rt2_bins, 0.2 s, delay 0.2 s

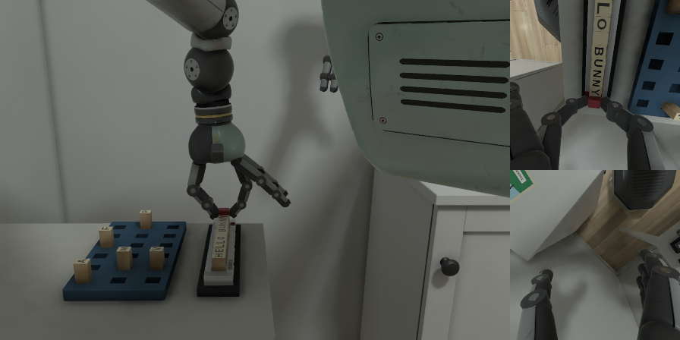R 412 -477 246, 0 0 -100, 0 100 0, 126, tips 0 -75 145, 23 74 147, 0 74 147, -23 74 147. L 457 -124 55, -7 -5 -100, 77 64 -8, 14, tips 0 16 145, 23 -103 128, 0 -16 147, -23 -103 129. Base. Camera -24 403 325, 59 -76 -27, -78 -62 1

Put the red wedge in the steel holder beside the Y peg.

0 128 128 128 128 128 128 0 128 128 128 128 128 128 128 128 128 128 128 128 128 128 128 128 128 128 231 128 132 129 128 128 128 128 122 130 128 128 128 128 128 128
